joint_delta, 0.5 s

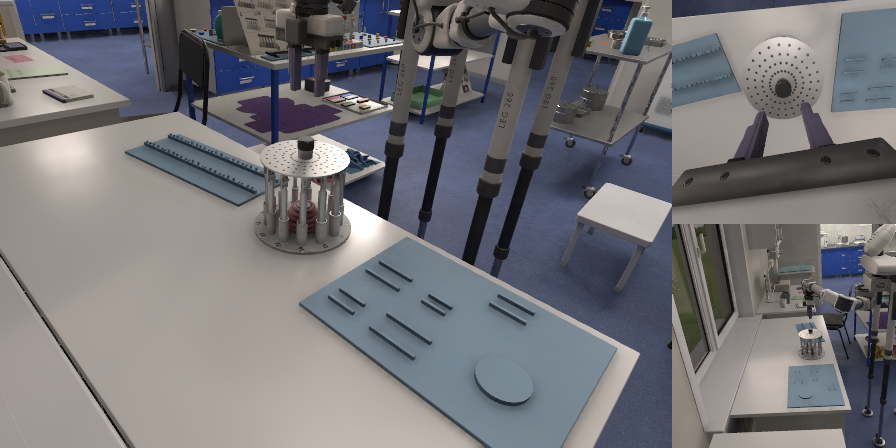R joints -61 104 73 123 69 96 106, 618 -23 303, 0 1 -100, -15 99 1, 43. Torso joints 647. Base. Camera 1184 569 529, -64 -56 -53, -69 72 7

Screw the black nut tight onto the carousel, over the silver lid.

done
